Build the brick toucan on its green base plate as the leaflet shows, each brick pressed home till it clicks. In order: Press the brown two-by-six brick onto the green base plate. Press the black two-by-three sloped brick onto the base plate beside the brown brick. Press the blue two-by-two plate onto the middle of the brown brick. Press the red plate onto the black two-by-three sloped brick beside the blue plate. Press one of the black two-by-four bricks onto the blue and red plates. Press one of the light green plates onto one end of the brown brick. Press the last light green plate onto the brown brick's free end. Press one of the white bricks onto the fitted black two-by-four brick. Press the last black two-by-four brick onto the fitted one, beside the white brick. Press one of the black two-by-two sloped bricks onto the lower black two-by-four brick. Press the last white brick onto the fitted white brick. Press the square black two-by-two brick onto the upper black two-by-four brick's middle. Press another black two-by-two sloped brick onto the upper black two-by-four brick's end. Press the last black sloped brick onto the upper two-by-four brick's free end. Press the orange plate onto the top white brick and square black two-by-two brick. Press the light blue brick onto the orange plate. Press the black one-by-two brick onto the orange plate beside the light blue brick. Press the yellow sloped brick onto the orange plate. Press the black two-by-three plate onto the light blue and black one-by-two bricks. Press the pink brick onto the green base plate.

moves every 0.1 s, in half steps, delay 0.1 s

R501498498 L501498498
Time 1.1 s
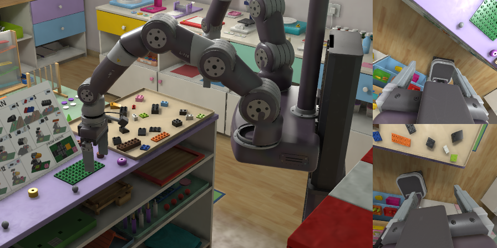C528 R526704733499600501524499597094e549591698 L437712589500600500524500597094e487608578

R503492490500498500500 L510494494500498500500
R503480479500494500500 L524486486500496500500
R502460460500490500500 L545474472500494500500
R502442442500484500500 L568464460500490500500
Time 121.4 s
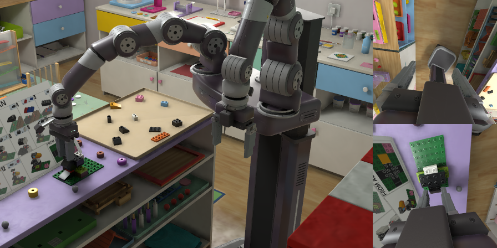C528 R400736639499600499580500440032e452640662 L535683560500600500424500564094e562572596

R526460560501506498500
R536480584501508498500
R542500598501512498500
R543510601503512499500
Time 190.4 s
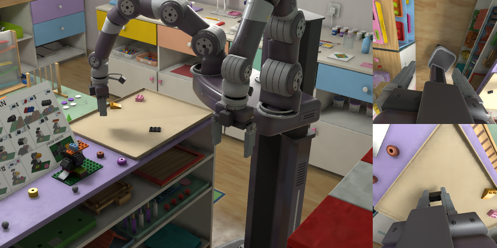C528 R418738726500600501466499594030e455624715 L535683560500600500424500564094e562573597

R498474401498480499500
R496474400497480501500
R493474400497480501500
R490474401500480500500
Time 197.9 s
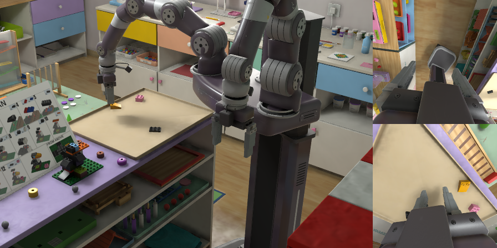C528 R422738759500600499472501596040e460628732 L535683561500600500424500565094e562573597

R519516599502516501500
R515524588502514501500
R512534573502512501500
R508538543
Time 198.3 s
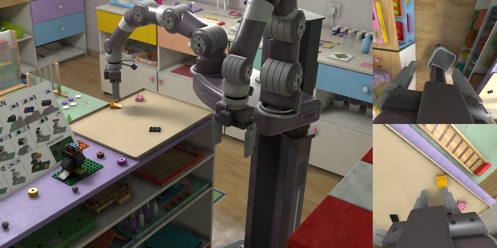C528 R426743780500600499483501599040e465639744 L535683561500600500424500565094e562574597

R504534518
R500518504
R500504500502502501500
hold
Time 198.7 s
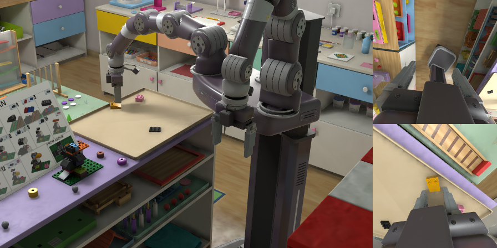C528 R426749784500600500485500599040e466649747 L535683561500600500424500564094e562574597

hold
R501498498
hold
R499498497
R500498496
hold
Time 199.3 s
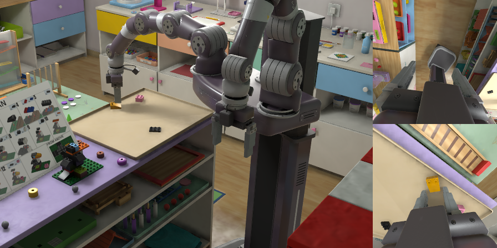C528 R426749784500600500486500599040e466649746 L535683561500600500424500565094e562574597

hold
hold
R498510499
R498524499500502500500
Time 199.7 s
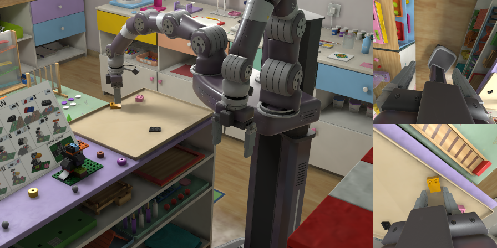C528 R426749784500600500486500599040e466648746 L535683561500600500424500565094e562574597

R501528498
R501526498
R501514498
hold
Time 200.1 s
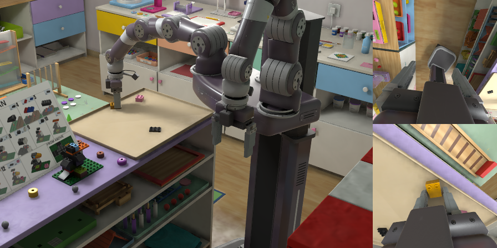C528 R426755783500600500487501599040e466655746 L535683561500600500424500565094e562573597

hold
hold
R502498501500500500479
hold
hold
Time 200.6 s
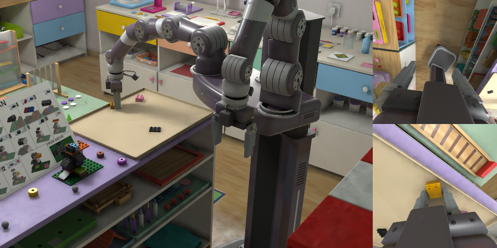C528 R426755784500600500487500599040e466656746 L535683561500600500424500564094e562574597

hold
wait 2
R501474498
R501450494
R499438472500496500500
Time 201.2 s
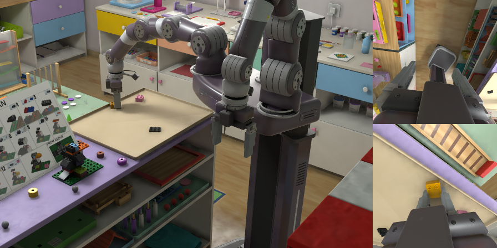C528 R426754784500600500487500599030e466653746 L535683561500600500424500564094e562574597

R497436448500490500500
R496452425498486499500
R493470405498484499500
R491478397499482497500
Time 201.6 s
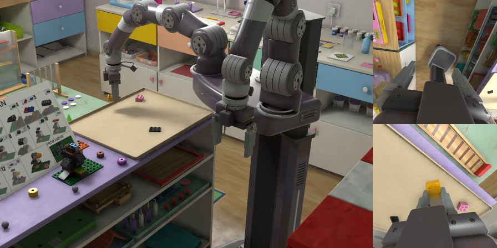C528 R425742773499600500480499598030e464637741 L535683561500600500424500564094e562574597

R491480397498482499500
R493482396498482499500
R493480396498480499500
R492480395498480499500
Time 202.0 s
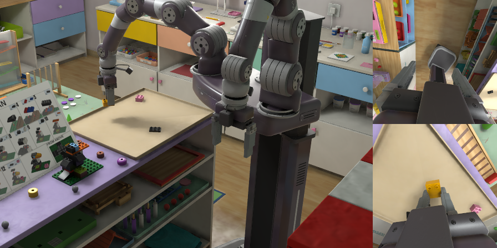C528 R422738751500600501468499595030e459626729 L535683561500600500424500564094e562574597

R493480396498482499500
R493482396499482502500
R491482397499482502500
R491480397498482499500
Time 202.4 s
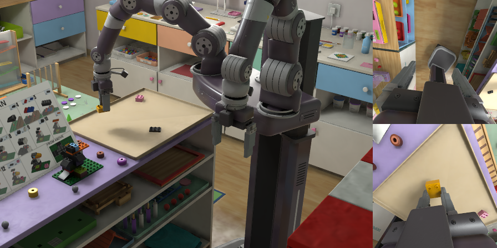C528 R420734728500600501455499589030e457619715 L535683561500600500424500564094e562573597

R492480398498480499500
R491482397498480499500
R492482398498482499500
R491480397497482501500
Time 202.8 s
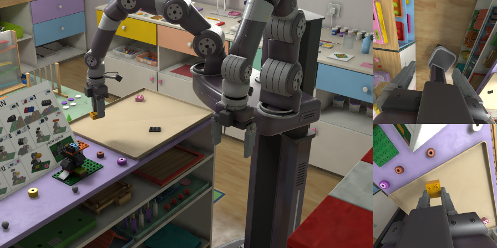C528 R418730706500600501442499582030e455615700 L535683560500600500424500565094e562573597

R491480397497482501500
R491480397500480500500
R491482397500480500500
R491482397499482502500
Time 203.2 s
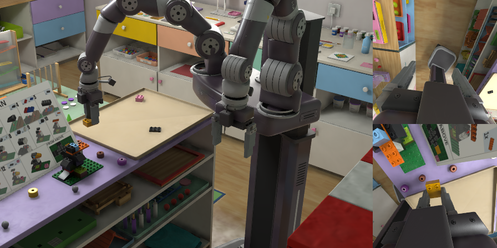C528 R415726683500600501432499573030e456613686 L535683560500600500424500565094e562573597

R491484399497482501500
R493498409498484499500
R493514425500486500500
R496524454
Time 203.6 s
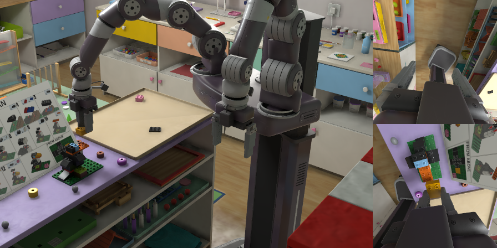C528 R413724661500600501423500563030e457614673 L535683560500600500424500565094e563573597

R499528481
R502518496497498501500
hold
hold
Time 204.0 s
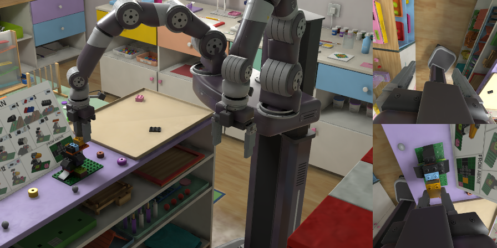C528 R412729655500600500420500560030e456619669 L535683560500600500424500565094e563573597

hold
R500500500
hold
R500500500
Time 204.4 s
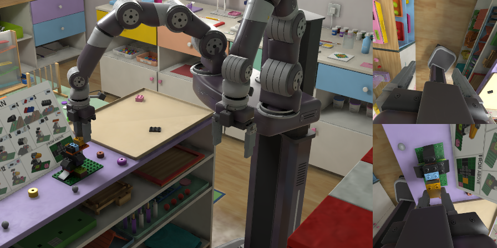C528 R412729655500600500420500560030e455619669 L535683560500600500424500564094e563573597

R498504499
R499508497
R499506497
R498506499
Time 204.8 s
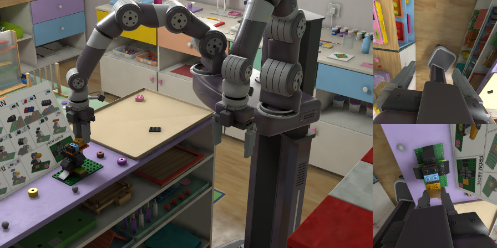C528 R412730655500600500420500560030e455621669 L535683560500600500424500565094e563573597

R497506501
R500504500
R505500498
R505502498
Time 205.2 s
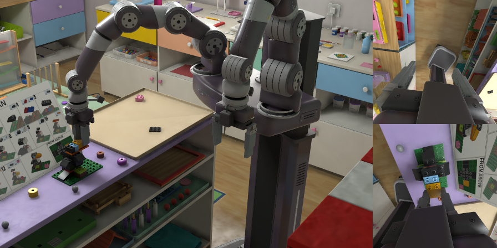C528 R411731654500600500420500560030e454622669 L535683560500600500424500565094e563573597

R502506501
R501508503
R501512503
R501516503
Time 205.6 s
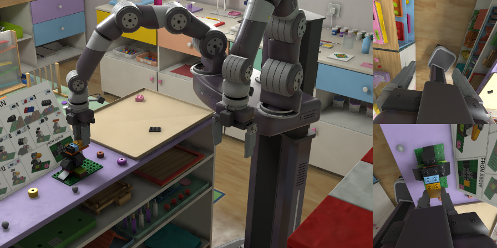C528 R411732654499600500420500560030e454622669 L536683560500600500424500564094e562573597

R501520503
R501520503
hold
hold
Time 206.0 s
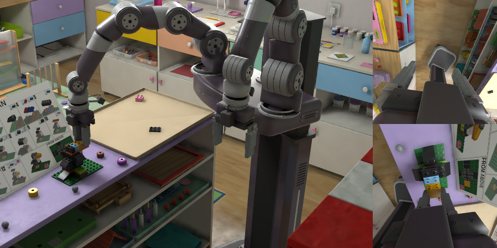C528 R411733654499600500420500560030e454623669 L536683560500600500424500565094e562573597

R501516503503500499500
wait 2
R501506503
R501498503503500499510
R501498503503500499508
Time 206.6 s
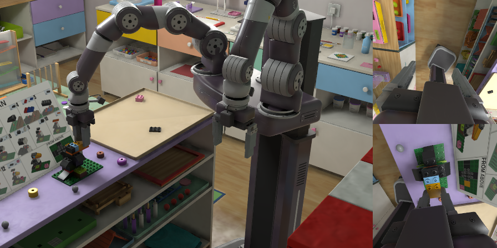C528 R411733654499600500420500560030e454623669 L535683560500600500424500564094e562574597

hold
R504496502
R504492502
R502474501
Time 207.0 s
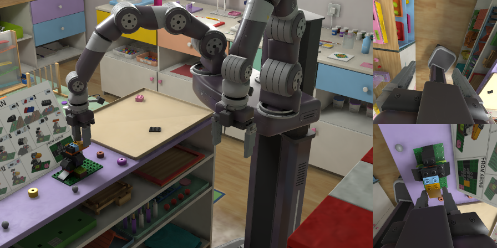C528 R411732654500600501420499560038e454623669 L535683560500600500424500565094e563573597

R504456505500498500500
R521456525500494500500
R539468549500488500500
R554490568498484499500
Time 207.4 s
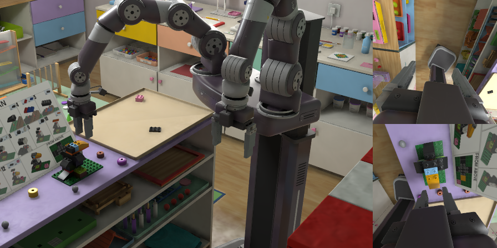C528 R414725658499600501418499557038e457616670 L535683560500600500424500565094e563573597

R563510580498482499508
R565518581501482498500
R565520581501482498500
R565520581500482500500e499490547 Le500502500
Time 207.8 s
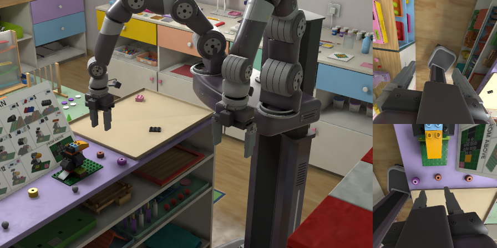C528 R428727675500600500411500546046e460609680 L535683560500600500424500564094e563573597

R565520581500482500500
R565520581501482498500
R565520581501482498500
R565520581500480500500
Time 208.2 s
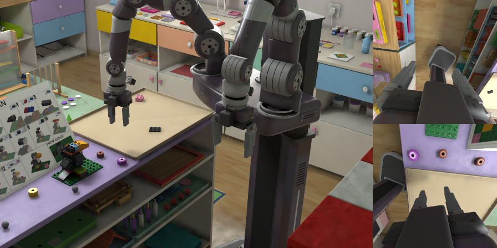C528 R441732693500600500405500533046e461608691 L535683560500600500424500565094e563574597

R566520580500480500500
R565520581502482501500e523516570 Le500498500
R565522581500482500500e535520574 Le498498499
R564520579500482500500e547522572 Le499498497
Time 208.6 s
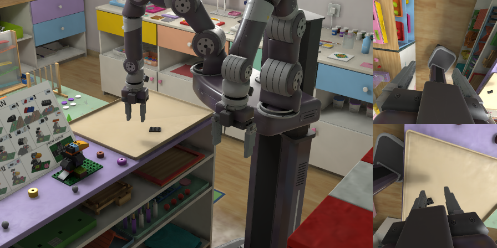C528 R456737711500600500402500519046e464610706 L535683560500600500424500565094e562574597

R560520578500482500500e559522567 Le499498497
R550528571500484500500
R540536556501488498500
R522538535503492499500
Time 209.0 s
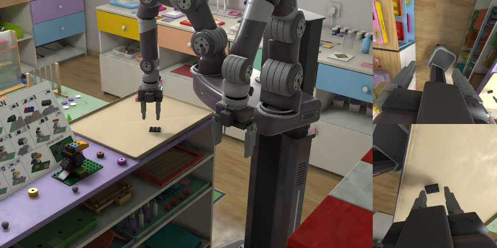C528 R469743727500600499400500506046e473616723 L535683561500600500424500564094e562573596

R507532516
R502518505
hold
R499498502500500500500
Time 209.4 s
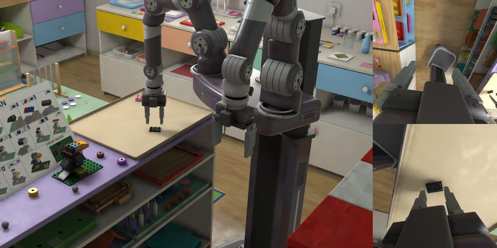C528 R471749730500600500400500503046e478623725 L535683560500600500424500564094e562573596

hold
hold
R502508496
R505516496500502500500
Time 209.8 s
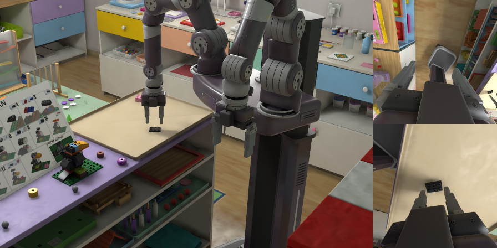C528 R470749730500600500400500503046e477623725 L535683561500600500424500565094e562573596

R504520497
R503522499
R501520498
R500516500
